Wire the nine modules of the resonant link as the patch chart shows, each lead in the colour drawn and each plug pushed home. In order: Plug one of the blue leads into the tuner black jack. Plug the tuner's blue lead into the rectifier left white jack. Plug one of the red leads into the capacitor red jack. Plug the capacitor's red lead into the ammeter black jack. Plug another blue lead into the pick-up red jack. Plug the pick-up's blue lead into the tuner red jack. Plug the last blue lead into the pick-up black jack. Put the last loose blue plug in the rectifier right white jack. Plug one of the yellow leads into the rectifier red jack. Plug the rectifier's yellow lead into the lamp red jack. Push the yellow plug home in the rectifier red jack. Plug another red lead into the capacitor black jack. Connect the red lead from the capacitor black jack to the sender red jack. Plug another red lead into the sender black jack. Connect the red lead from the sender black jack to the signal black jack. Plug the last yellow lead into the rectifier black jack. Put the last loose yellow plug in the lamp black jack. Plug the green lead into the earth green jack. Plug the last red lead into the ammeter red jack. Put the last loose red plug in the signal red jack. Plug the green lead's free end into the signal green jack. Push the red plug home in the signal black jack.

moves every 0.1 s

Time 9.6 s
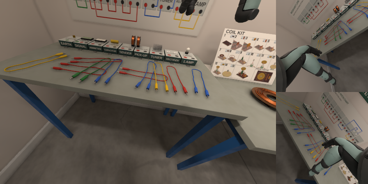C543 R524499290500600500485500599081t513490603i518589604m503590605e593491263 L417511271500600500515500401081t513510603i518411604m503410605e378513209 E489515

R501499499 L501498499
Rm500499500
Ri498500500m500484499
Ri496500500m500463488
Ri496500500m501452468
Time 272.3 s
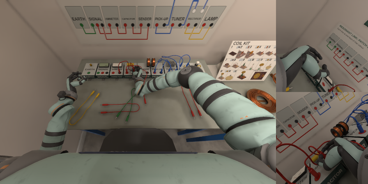C559 R493625374430510571571500570000t514530589i516547591m506538553e554572308 L430595334566500575575500434012t515477590i514443591m505463562e410616215 E500555

R500498497
hold
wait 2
R499498498
R498498498
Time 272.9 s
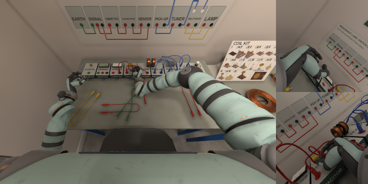C559 R493625373430510571571500570000t514530589i516547591m506538553e554572308 L430595334566500575575500434012t515477590i514443591m505463562e410616215 E500555

R498500498
R498503498
R500503499
R501503499
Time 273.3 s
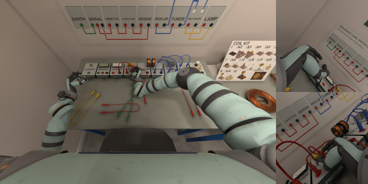C559 R491626373430510571571500570000t514530589i516547591m506538553e553573307 L430595334566500575575500434012t515477590i514443591m505463562e410616215 E500555

hold
hold
hold
hold
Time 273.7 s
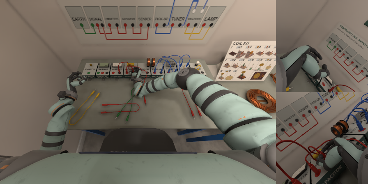C559 R491627373430510571571500570000t514530589i516547591m506538553e553574307 L430595334566500575575500434012t515477590i514443591m505463562e410616215 E500555

R502501498497500497500
R504502498494500495500
R504504499492500493500
R505506499492500492500
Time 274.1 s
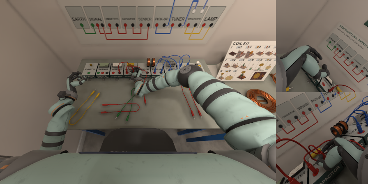C559 R492628373431520570571500570000t515530589i516547591m506538553e554571309 L430595334566500575575500434012t515477590i514443591m505463562e410616216 E500555

R504508499494500494500
R502508498
R502510498
R502511498
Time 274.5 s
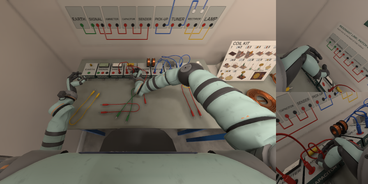C559 R493630373432526569571499570000t517530589i516547591m506538553e554570309 L430595334566500575575500434012t515477590i514443591m505463562e410616216 E500555

R501510499
R501509498
R501507498
hold
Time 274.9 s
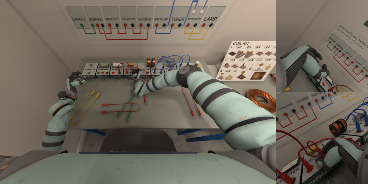C559 R493632374432527569571499570000t518530589i515547591m506538553e553571309 L430595334566500575575500434012t515477590i514443591m505463562e410616216 E500555

hold
hold
R502502498
R502499499i505480485
R502499499t499514493i503486490m500500502
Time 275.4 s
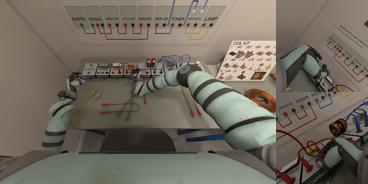C559 R493632373432527568571499570000t518530589i515547592m506538553e553571309 L430595334566500575575500434012t515477590i514443591m505463562e411616216 E500555

Rt498502499i501499497m500499506
Rt497493502i499508500
Rt497492503i499509500m500500505
Rt497491502i498509500m500500506
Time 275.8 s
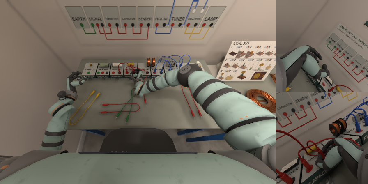C559 R493632373432527568571500570007t515526591i515553591m505537559e554571308 L430595334566500575575500434012t515477590i514443591m505463562e411616215 E500555

Rt499496500i499504500
Rt500499499m500500505
R502498498t500501499i500499500
R504497496
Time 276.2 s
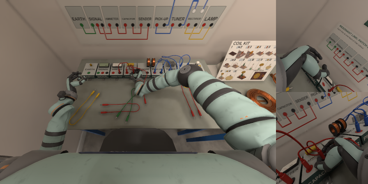C559 R494632373432527568571500570012t514522591i514557591m505536564e554571309 L430595334566500575575500434012t515477590i514443591m505463562e411616215 E500555

R507495493m499501500
R512491487m499500500
R517487482m500500499
R516481477m500500498
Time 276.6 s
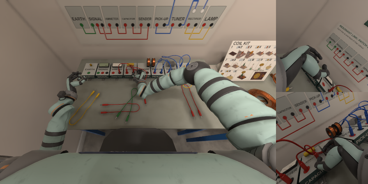C559 R498629367432527568571500570011t514522590i514556591m505537564e561568310 L430595334566500575575500434012t515477590i514443591m505463562e410616215 E500555

R514476473
R511472471500500500500
R509470471
R508473473497502499500
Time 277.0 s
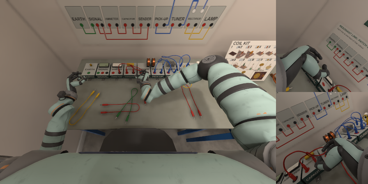C559 R503618355433528568571500570011t514522590i514556591m505537563e571562311 L430595334566500575575500434012t515477590i514443591m505463562e410616215 E500555

R507479475493503497500
R505487479490505494500
R505493483487506493500
R505496484485507493500
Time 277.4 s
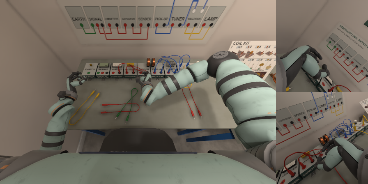C559 R506612346440543567576505565011t514522590i514556591m505537563e576558310 L430595334566500575575500434012t515477590i514443591m505463562e410616215 E500555

R505497484484508492500
R504497485484508491500
R504498485484507492500
R504500484484507492500
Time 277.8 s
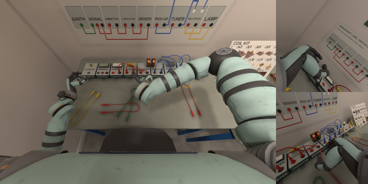C559 R508612339454565560584510554011t514522590i514556591m505537563e574556311 L430595334566500575575500434012t515477590i514443591m505463562e410616215 E500555

R504501484484508492500
R504502484484508492500
R505503484484507491500
R505504485484507491500
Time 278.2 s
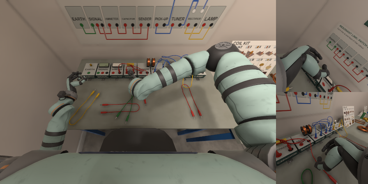C559 R510614332469582547590511542011t514522590i514556591m505537563e569552312 L430595334566500575575500434012t515477590i514443591m505463562e410616215 E500555

R505504485484508492500
R505504485484508492500
R504506484484507492500
R505510485484507492500
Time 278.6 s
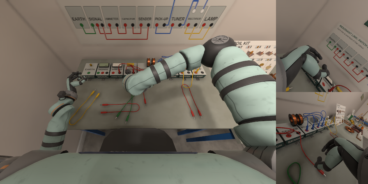C559 R513617325484594528595508529011t514522590i514556591m505537563e564548313 L430595334566500575575500434012t515477590i514443591m505463562e410616215 E500555

R505515485484508492500
R505518485485507493500
R505518486486506493500
R504514490489505495500
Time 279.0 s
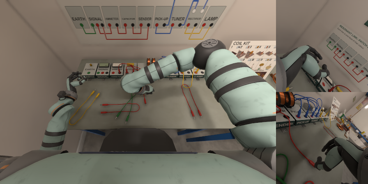C559 R515625318497600507598502517011t514522590i514556591m505537563e558551313 L430595334566500575575500434012t515477590i514443591m505463562e410616215 E500555

R503509493493503497500
R502504496
hold
R501499499500500500500
hold
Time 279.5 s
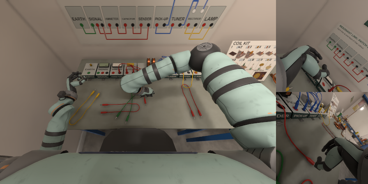C559 R515628317500600500599500514011t514522590i514556591m505537563e557553313 L430595334566500575575500434012t515477590i514443591m505463562e410616215 E500555

hold
R500504499
R500510499e500513499
R501517498500501500500e500520497
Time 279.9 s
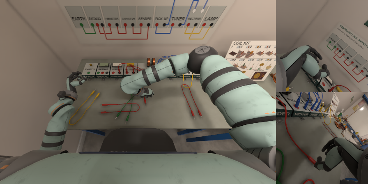C559 R515632316500600500599500514011t514522590i514556591m505537563e557555312 L430595334566500575575500434012t515477590i514443591m505463562e410616215 E500555

R501522498
R500523498
R500521498
R500516499
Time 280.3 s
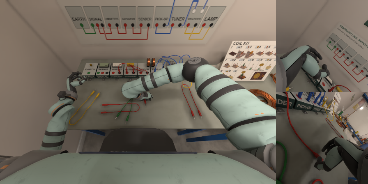C559 R515642316500600500599500513011t514522590i514556591m505537563e556565311 L430595334566500575575500434012t515477590i514443591m505463562e410616215 E500555

R501512499
R501508499
R501505499
R501502499
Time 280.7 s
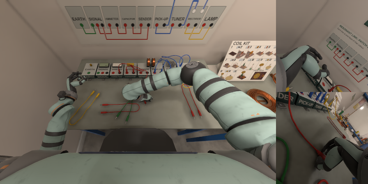C559 R515646316500600500599500513011t514522590i514556591m505537563e556569309 L430595334566500575575500434012t515477590i514443591m505463562e410616215 E500555

hold
Rt500503500i500498500
Rt500505500i500496500
Ri500496501
Ri500496501
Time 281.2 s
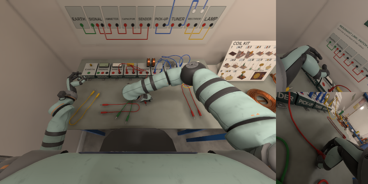C559 R515646316500600500599500514006t514527590i515553591m505537562e556569309 L430595334566500575575500434012t515477590i514443591m505463562e410616215 E500555

Ri500496501
Rt500501500i500495500
Rt500502500i500495500
Ri500495500
